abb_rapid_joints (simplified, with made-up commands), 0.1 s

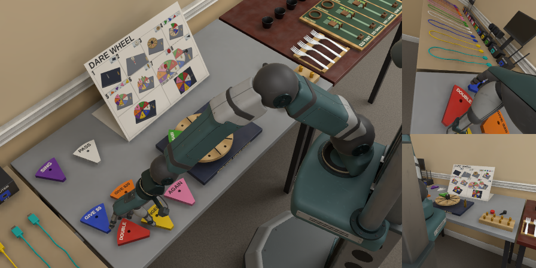R joints -41 39 100 5 12, 513 420 58, -9 9 -99, 85 52 -3, 71, tips 15 -12 123, 15 106 124, 6 43 74. Torso joints 566. Base. Camera 52 850 1224, 30 -54 -78, -88 -47 -1
MoveAbsJ [-40.8,39.2,99.7,5.2,11.8], v10, fine, tool0;
g_MoveTo 71.3;
Set_thumb [15.2,-12.0,123.0];
Set_index [15.2,105.5,123.8];
Set_middle [6.5,43.1,73.8];
Set_torso [566.3];
Set_base [0.0,0.0,0.0];

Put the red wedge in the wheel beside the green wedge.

MoveAbsJ [-40.8,42.7,99.6,2.0,14.9], v200, fine, tool0;
Set_thumb [15.3,-12.0,123.0];
Set_index [15.2,105.6,123.8];
Set_middle [6.5,43.6,73.2];
